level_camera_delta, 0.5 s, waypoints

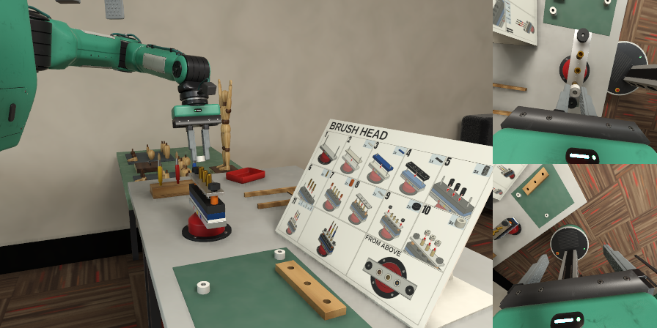R -162 -73 446, 0 100 0, -4 0 -100, 110. L -113 202 920, 10 96 -26, -94 0 -34, 20. Base. Camera 381, 0 24 97, 100 1 0

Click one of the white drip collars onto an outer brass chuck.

R500500500 L500503500500500500480 B500500500
